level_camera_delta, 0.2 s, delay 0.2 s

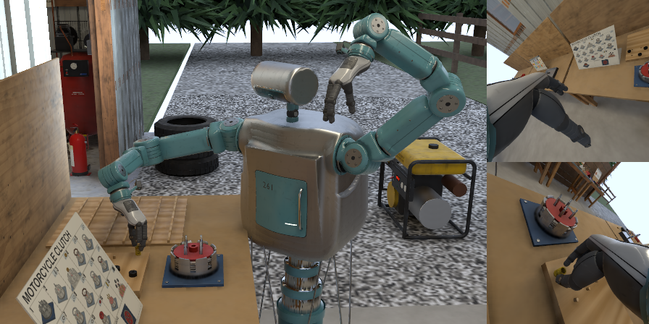R -316 718 1596, 0 100 0, 62 0 -78, 13, tips 15 27 124, 15 67 126, 6 43 74. L 237 280 1400, 0 100 0, 63 0 78, 96, tips 15 12 123, 21 -106 124, 4 -106 125. Base. Camera 776, 0 28 96, 100 0 0

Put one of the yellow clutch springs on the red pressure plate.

R500506500500500500495t500506500i500495500m500500500 L500500500 B500500500
